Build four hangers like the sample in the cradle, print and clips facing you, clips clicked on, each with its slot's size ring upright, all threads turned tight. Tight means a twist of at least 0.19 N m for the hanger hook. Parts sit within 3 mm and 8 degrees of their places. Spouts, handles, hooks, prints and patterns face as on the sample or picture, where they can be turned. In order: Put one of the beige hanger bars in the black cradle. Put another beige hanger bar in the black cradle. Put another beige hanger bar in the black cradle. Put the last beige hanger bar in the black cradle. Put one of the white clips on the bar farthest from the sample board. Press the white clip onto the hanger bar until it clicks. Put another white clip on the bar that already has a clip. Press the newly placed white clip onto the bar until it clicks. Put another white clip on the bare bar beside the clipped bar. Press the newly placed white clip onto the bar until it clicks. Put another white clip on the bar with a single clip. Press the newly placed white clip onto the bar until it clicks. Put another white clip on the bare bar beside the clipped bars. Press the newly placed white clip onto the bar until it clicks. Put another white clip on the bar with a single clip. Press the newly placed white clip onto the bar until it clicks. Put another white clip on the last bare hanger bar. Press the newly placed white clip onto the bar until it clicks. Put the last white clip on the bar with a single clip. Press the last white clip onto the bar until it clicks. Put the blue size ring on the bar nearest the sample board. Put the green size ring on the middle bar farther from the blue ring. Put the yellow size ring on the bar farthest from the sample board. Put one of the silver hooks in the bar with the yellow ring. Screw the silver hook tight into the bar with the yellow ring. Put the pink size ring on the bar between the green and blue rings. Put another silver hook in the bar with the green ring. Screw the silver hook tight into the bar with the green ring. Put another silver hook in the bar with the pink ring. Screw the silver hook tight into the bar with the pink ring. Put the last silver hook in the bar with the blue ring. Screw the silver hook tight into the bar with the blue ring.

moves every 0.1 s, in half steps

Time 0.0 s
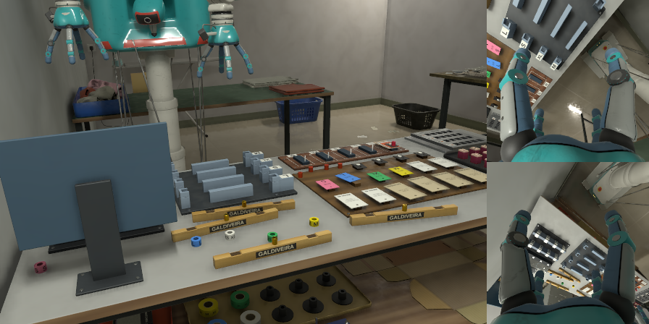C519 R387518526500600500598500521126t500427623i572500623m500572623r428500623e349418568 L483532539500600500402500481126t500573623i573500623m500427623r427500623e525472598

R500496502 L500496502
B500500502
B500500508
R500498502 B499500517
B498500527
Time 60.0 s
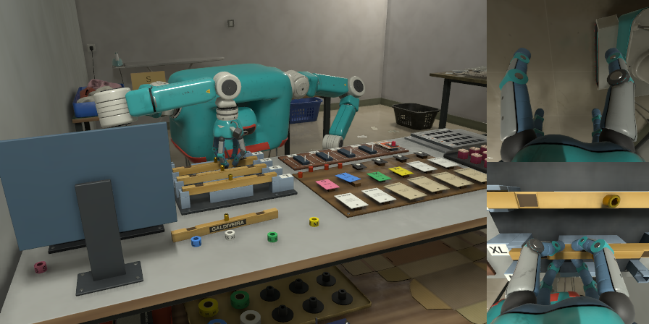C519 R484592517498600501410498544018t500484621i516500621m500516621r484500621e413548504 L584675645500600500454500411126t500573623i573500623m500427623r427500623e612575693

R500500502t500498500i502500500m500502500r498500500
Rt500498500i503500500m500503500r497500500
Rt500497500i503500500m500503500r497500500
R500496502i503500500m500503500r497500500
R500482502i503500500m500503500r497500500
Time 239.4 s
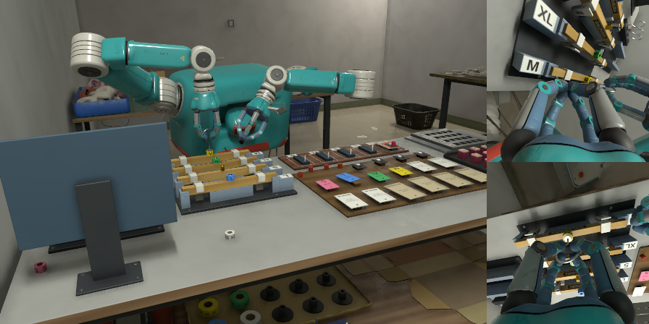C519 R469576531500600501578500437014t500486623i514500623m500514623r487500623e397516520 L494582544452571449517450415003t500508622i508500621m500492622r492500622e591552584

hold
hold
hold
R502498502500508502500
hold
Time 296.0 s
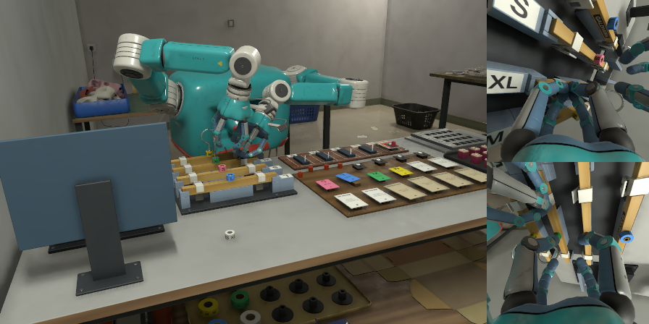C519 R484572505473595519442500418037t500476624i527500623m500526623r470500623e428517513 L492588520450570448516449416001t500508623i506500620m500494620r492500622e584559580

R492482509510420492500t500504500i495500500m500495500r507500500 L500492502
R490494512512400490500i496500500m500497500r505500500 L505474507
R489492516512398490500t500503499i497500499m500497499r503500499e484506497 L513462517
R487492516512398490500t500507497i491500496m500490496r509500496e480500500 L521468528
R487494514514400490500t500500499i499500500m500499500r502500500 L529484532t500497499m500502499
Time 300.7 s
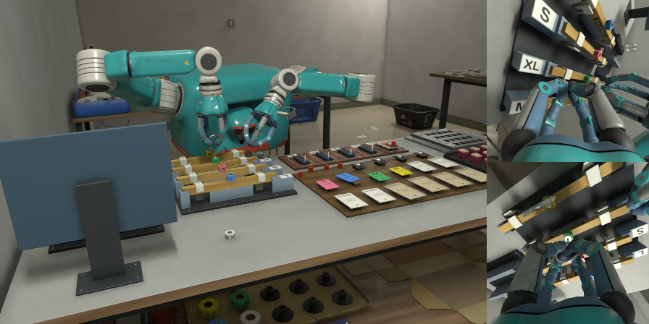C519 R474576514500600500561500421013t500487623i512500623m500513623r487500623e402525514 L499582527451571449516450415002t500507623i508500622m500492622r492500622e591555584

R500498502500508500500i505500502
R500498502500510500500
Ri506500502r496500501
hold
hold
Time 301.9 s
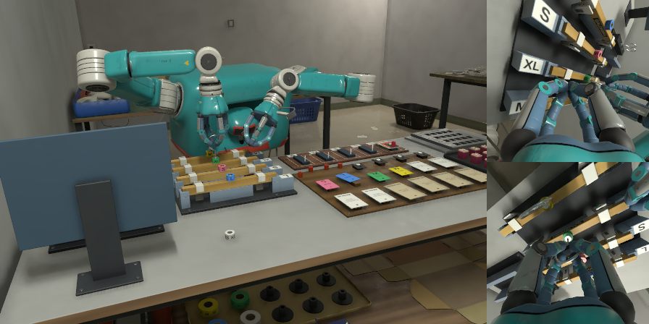C519 R474576514500600500556500417013t500487623i513500623m500513623r487500623e402525514 L499582527451571449516450415001t500507623i508500622m500493622r492500622e591555584

R498498502500466500500t500494500i515500502m500506500r489500502 L505498487
R500496502500432500500i516500502m500506500r487500502e500504498 L509498471
R500494502500434500500i513500501r488500501 L513498462i497500499
R500490502500456500500i500500499r498500499 L516496460
R498474502500478500500i494500499r504500499 L516496458
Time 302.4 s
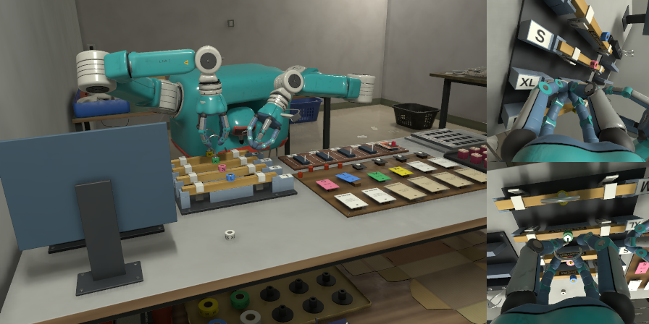C519 R474575514500600501586500449026t500481623i527500624m500520623r475500624e402526513 L502582520451571449515450415001t500507623i508500622m500493622r492500622e590556583

R498454502t500501500i493500499m500499500r506500499 L516496458
R496438497t500503499i495500498m500496498r505500498 L513496466500498500500
R490436488t500501500i496500500m500499500r503500500 L509498475
R471454460i498500500 L505498485
R450480430498498500500t500499500e465502514 Lr505500498
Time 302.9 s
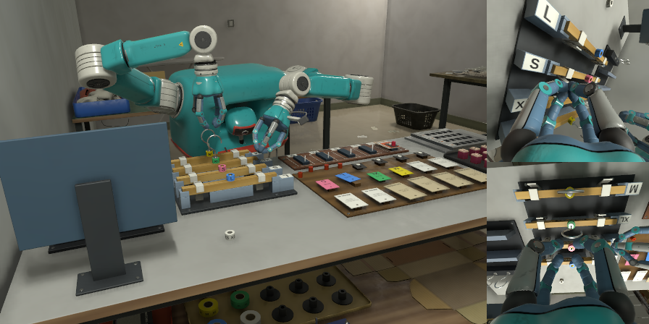C519 R472562510500600501587500451023t500482623i519500623m500518623r481500623e400523515 L505582511451571449516450415001t500507623i508500622m500493622r492500622e588556582

R435502411 L498496500
R431512402500498500500
R429520399
R427520399500498502500
R427518399
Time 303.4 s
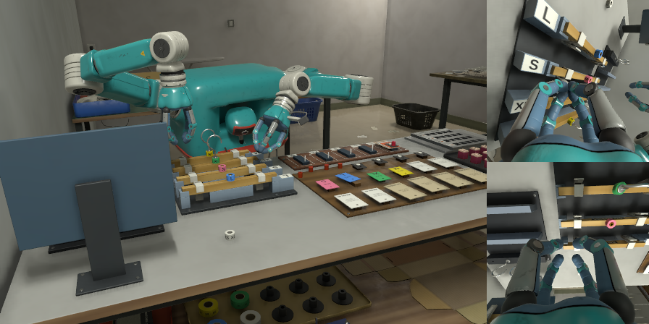C519 R454566484500600501588500453024t500481623i519500623m500519623r481500623e391528517 L505582511451571449516450415001t500507623i508500622m500493622r492500623e588556582

R429518399498498500500
R431518400498496500500e505510493
R429516399
R433514404
R439518413498498500500
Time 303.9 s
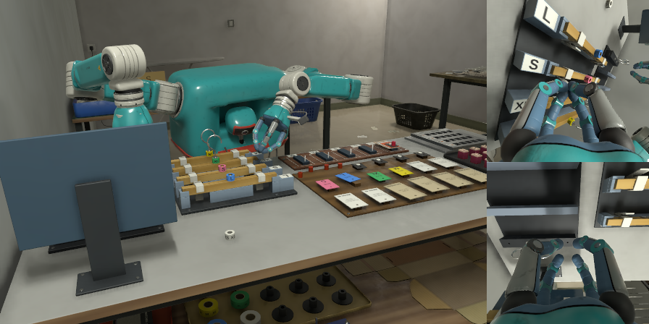C519 R437570459501600501589500454024t500481623i519500623m500519623r481500623e394532514 L505581511451571449516450415001t500507623i508500622m500493622r492500623e588556582

R450518430
R464516451498498502500
R481512472
R494508491
R498502500
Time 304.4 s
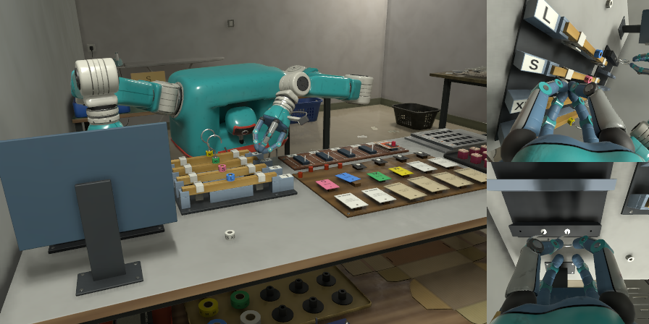C519 R427575445500600500590500456024t500481623i519500623m500519623r481500623e400536511 L505582511451571449516450415001t500507623i508500622m500493622r492500623e588556582

hold
R500498502
hold
R500500502
R500510502
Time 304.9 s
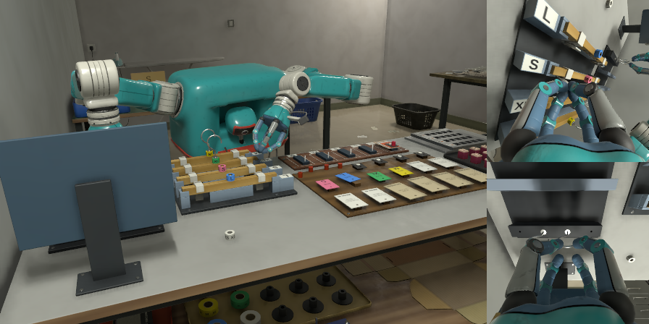C519 R427576445500600500590500456024t500481623i519500623m500519623r481500623e400536511 L505581511451571449516450415001t500507623i508500622m500493622r492500623e588556582

R500526502
R498540502
R498548502
R500546502
R500540502
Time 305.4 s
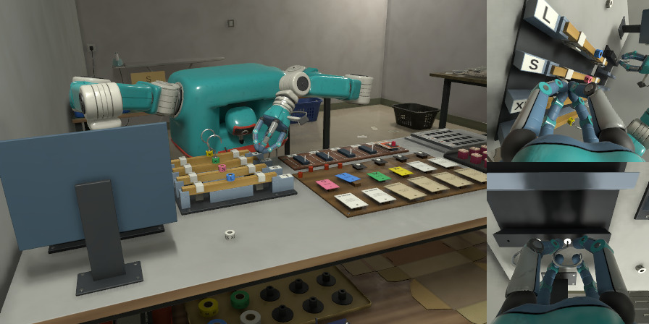C519 R427588445500600500590500456024t500481623i519500623m500519623r481500623e397540511 L505582511451571449516450415001t500507623i508500622m500493622r492500623e588556582

R500528502e496506501
R500518502t500504500i495500500m500496500r505500500e498504500
R500508502t500505500m500495500r506500500e498502502
R500504502i494500500m500495500r506500500
Rt500505500i494500500m500494500r506500500
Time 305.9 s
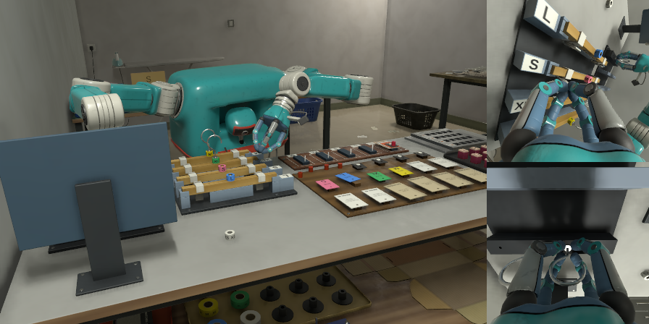C519 R427592445500600500590500456015t500486623i514500624m500514623r487500624e396541511 L505582511451571449516450415001t500507623i508500622m500493622r492500623e588556582

Rt500505500i494500499m500494499r506500499
Rt500505500i494500499m500494499r506500499
Rt500505500i494500500m500495500r506500500 Li496500498
Rt500505500m500496500r505500500
Rt500505500i495500500m500495500r505500500
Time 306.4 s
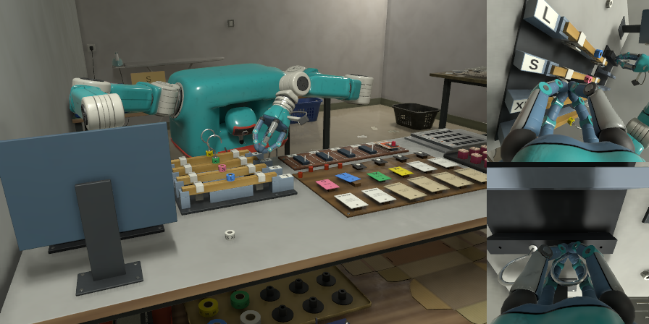C519 R427592445500600500590500456002t500493624i508500624m500508624r493500624e396541511 L505581511451571449516450415001t500508623i507500622m500493622r492500623e588556582

R500494500t500502499i496500498m500496498r505500497
R500484500t500506495i490500493m500491494r511500493
R502472502t500511493i484500489m500485490r517500489 Lr505500498
R508456512500502500500t500512492i482500488m500483489r519500488
R518448524500504500500t500509494i485500491m500487492r515500490 Lm500505498
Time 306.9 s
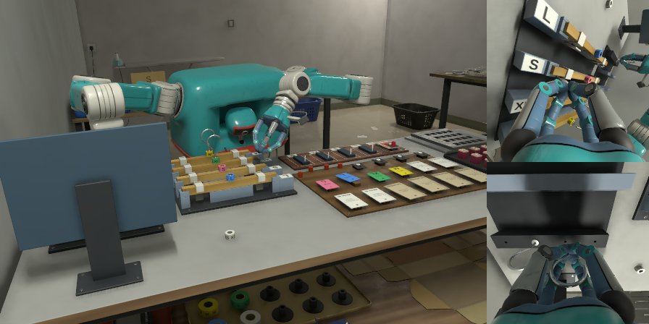C519 R428587445500600500589500455000t500494623i506500623m500506623r495500623e397540511 L505582511451571449516450415001t500508623i507500622m500493622r493500623e588556582

R542456547500506500500t500508495i486500491r514500491
R567468567500510498500
R581476580500512498500e488482510
R582480583500514500500t500509495i485500491r515500491e497480507
R585484587502514500500t500508495r514500491e506482503
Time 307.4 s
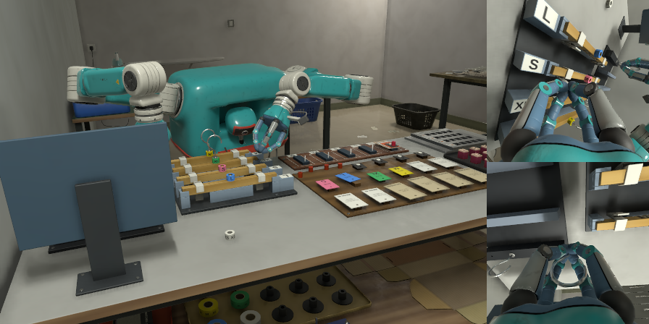C519 R447579465500600500584500446000t500494622i507500623m500506623r495500623e394534514 L505581511451571449516450415001t500508623i507500622m500493622r493500623e588556582

R583484587502512498500t500509495r515500491e513486498
R584484585500512498500r514500491e519486495
R584484585500514498500
R584484585502514498500
R581486580502512498500
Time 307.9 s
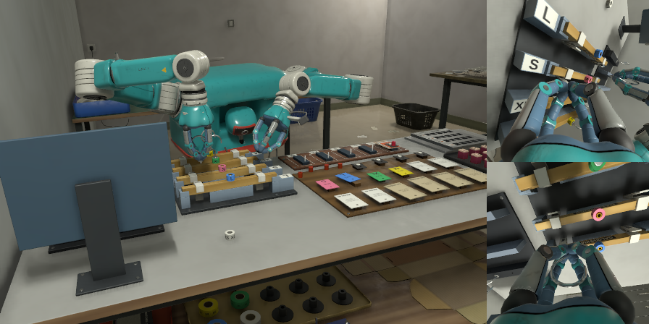C519 R470576487501600501578500437000t500494623i507500623m500506623r495500623e400531512 L505582511451571449516450415001t500508623i507500622m500493622r493500623e588556582

R570496572500510500500
R556508559500508500500
R536518537e523498494
R515522515
R503516505
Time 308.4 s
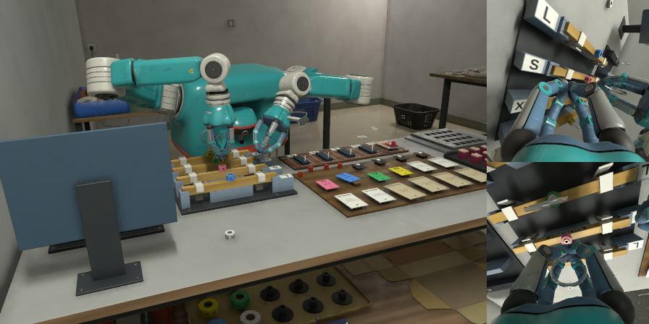C519 R480579498501600500575500433000t500494623i507500623m500506623r495500623e408530510 L505582511451571449516450415001t500508623i507500622m500493622r493500623e588556582

hold
hold
Li496500499
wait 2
R496502499498500502500
R494508499497500504500i486499492m501488493r514499492
R494510501
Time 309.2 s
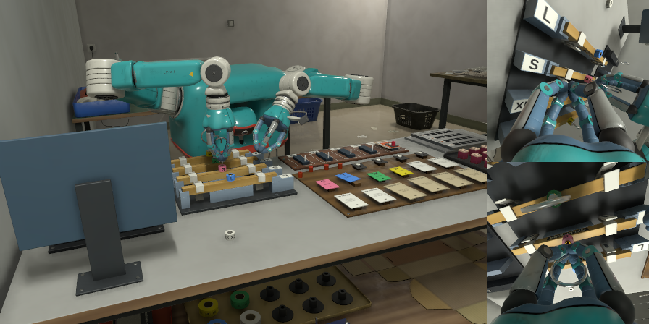C519 R480581497500600499575500433000t500494623i507500623m500506623r494500623e408530510 L505581511451571449516450415002t500508623i507500622m500493623r493500623e588556582

R498510502
R498508502
R500504502 Lt500496498
hold
Rt500510494i483499490m501486491r516499490
Rt500511493i482499488m501484490r518499488
Rt500512492i480499486m501482488r519499486
Rt500509495i485499491m501486492r515499491
Rt500503498i495500497m500495497r505500497
Rt500499500i501500500m500501500r499500500
R500498502t500498500i502500500m500502500r498500500
R500496502t500497500i503500500m500503500r497500500
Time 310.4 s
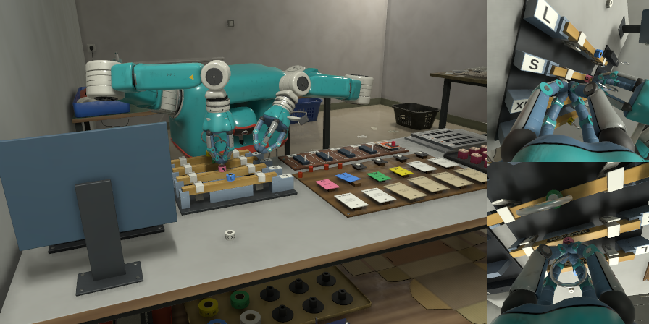C519 R480583497500600499575500433002t500493623i508500623m500508623r493500623e408531509 L505582511451571449516450415002t500508623i507500622m500493623r493500623e588556582

R500482502t500496500i504500500m500504500r496500500
R500468502500502500500t500489500i511500500m500512500r487500500 Li497500498
R500462502500508500500m500510500r489500500
R500464500500512500500
R500468500500518500500
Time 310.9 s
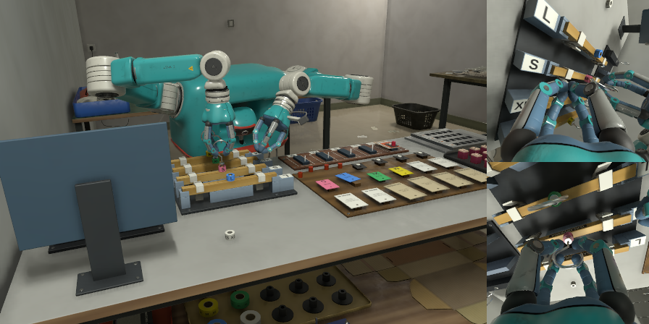C519 R480577497499600500571500430023t500482623i518500623m500518623r482500623e409529510 L505581511451571449516450415001t500508623i507500622m500493623r493500623e588556582

R500472502500524500500
R500484502500536500500
R500494502500548500500
R500498502500564500500t500499501e501488504
R500496502498578500500
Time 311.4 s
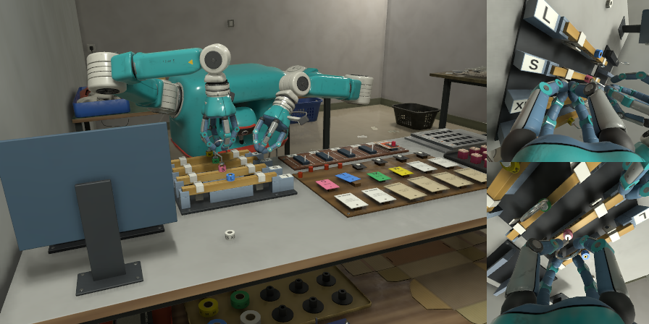C519 R480573497499600500539500408026t500481623i520500623m500520623r480500623e409526511 L505582511451571449516450415001t500508623i507500622m500493623r493500623e588556582

R500496502498584500500
R498498502500582500500
R498498502500570500500
R500498500500558500500t500496500i504500500m500504501r496500500
R503500496503542507500t500488499i514500499m500512500r486500499e518490499
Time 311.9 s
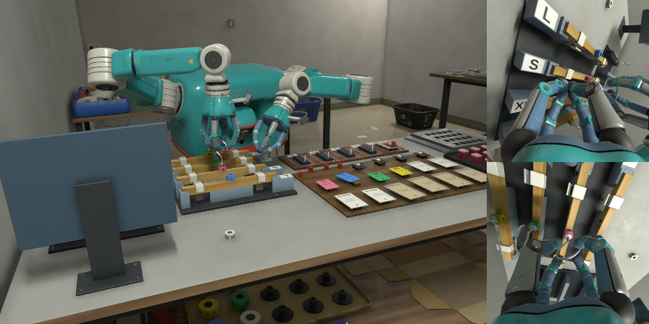C519 R480573497499600500474500404028t500479624i521500623m500520623r480500623e409525511 L505581511451571449516450415001t500508623i507500622m500493623r493500623e588556582

R506502491507528516500t500486500i518500499m500514500r481500499 L498498500r506500497
R508504487508522520500t500490500m500511500r486500500 L486502487
R508506487510520520500i506500500r495500500 L473504472
R507506487510522520500i500500501 L464508467
R507506487510522522500 L467512467
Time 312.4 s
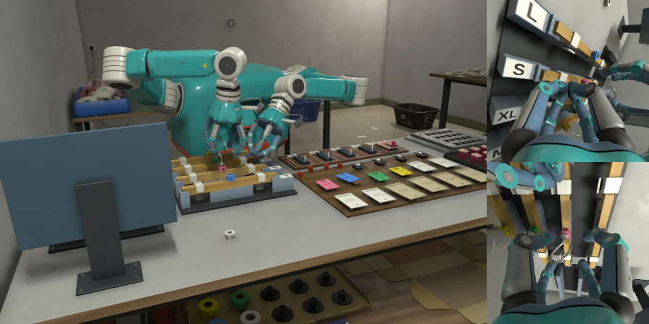C519 R481575494483598510452501412055t500466623i537500623m500534623r464500623e421524510 L500583506451571449516450415001t500508623i507500622m500493623r493500623e582556579

R508506487510520520500r501500500 L479514480
R506504489509518516500i499500500 L491510492
R503502494504512511500
hold
R500496502
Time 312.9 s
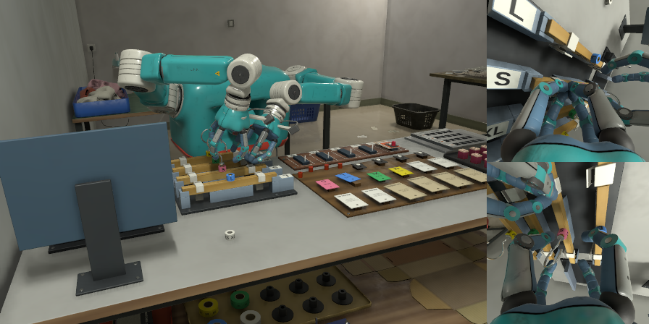C519 R483577492472594519441499419055t500465623i535500623m500534623r465500623e430526509 L498586503451571449516450415001t500508623i507500622m500493623r493500623e579558577

L500498502
hold
hold
R500498510 L499508504
R505498519 L499518504
R513498527 L500524502
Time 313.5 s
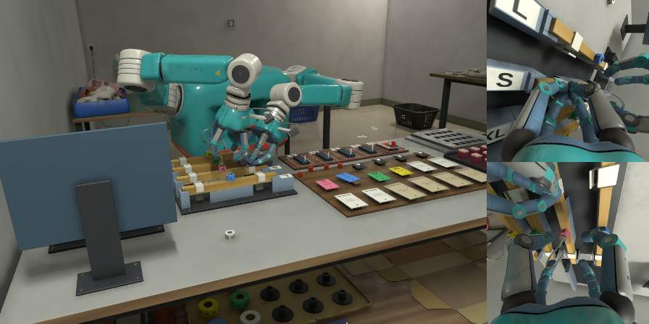C519 R483577493473594519441499419055t500465623i535500623m500534623r465500623e429526509 L498587503451571449516450415001t500508623i507500622m500493623r493500623e579559577

R523496527 L500524502m500504498
R536498517r501500500 L500526502r505500497
R541498500
R537498485 L500524500m500502499
R529496473r504500500 Li499500500r505500498
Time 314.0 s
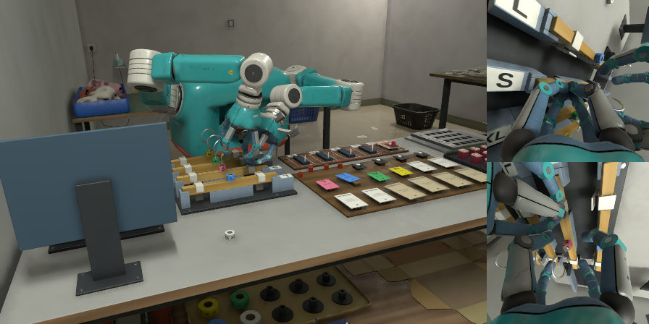C519 R490577495472594519441499419055t500465623i535500623m500534623r460500624e437527509 L498588504451570448517449416000t500508623i506500621m500494621r492500623e580560578

R515496464r507500499
R499496461r510500499
R482498466500500500500r511500498 Lm500501499
R466498473r511500498 Li499500499
R456498488r508500498e464492497 Lm500500499r505500497
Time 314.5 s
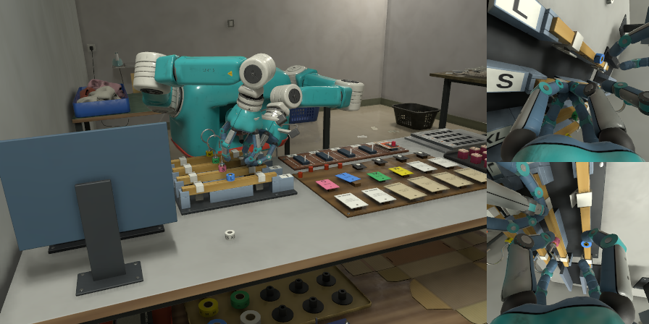C519 R489576487473594519441499419055t500465623i535500623m500534623r469500622e438528509 L498588504451570448517449416000t500508623i506500620m500494621r492500623e580560578

R458500508e455488500 Lt500497498
R469498527r497500501
R481498535r495500502 Li500500501m500500501
R499498538r494500501
R516498536
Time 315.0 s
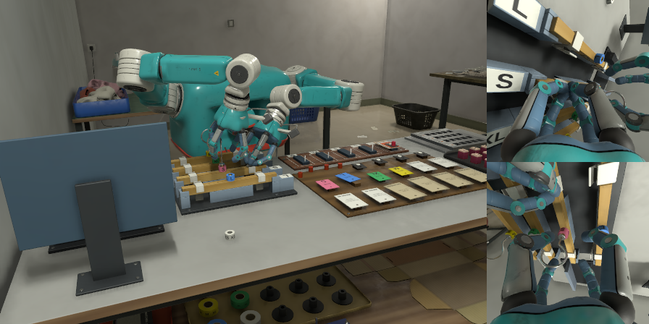C519 R482577493473594519441499419055t500465623i535500623m500534623r468500623e429526509 L498588503451570448517449416000t500508623i506500620m500494620r492500623e580560578

R530498526
R536498513
R539498497
R537498485
R526498470r502500500
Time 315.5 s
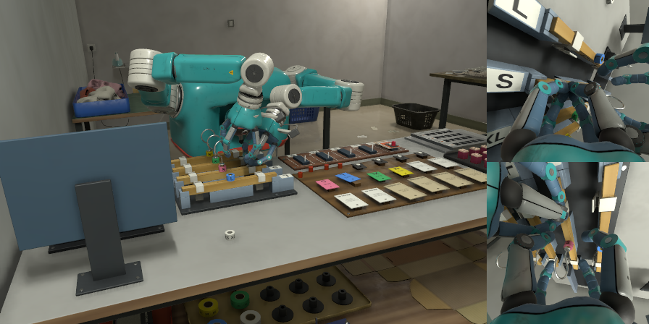C519 R491577496472594519442499419055t500465623i535500623m500534623r462500623e437527509 L498588503451570448516449416000t500508623i506500620m500494620r492500623e580560578

R512498459r504500500
R494500458r506500500
R480500466r508500499 Lr504500498
R466498477r508500499
R457498490e460492499
